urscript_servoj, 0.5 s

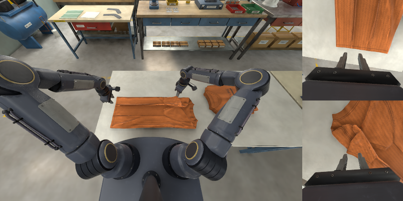R joints 27 54 37 88 -59 62 -13, 530 -225 904, 0 0 -100, -75 67 0, 33. L joints 18 28 8 112 -39 34 -71, 445 288 942, 14 -1 -99, -99 1 -14, 35. Torso joints 579. Base. Head 0 58. Camera 42 0 1578, 53 0 -85, 0 -100 0
servoj([0.4647, 0.9380, 0.6516, 1.5352, -1.0357, 1.0769, -0.2218]) # right
rq_move(178) # right
servoj([0.3061, 0.4835, 0.1317, 1.9587, -0.6878, 0.5929, -1.2433]) # left
rq_move(175) # left
set_torso([0.579])
set_base([0.000, 0.000, 0.0000])
set_head([0.0011, 1.0115])

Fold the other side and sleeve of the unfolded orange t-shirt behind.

servoj([0.4189, 0.9718, 0.5843, 1.5017, -1.0195, 1.0323, 0.1442]) # right
servoj([0.3062, 0.4841, 0.1313, 1.9590, -0.6882, 0.5920, -1.2430]) # left
set_head([-0.0008, 1.0111])
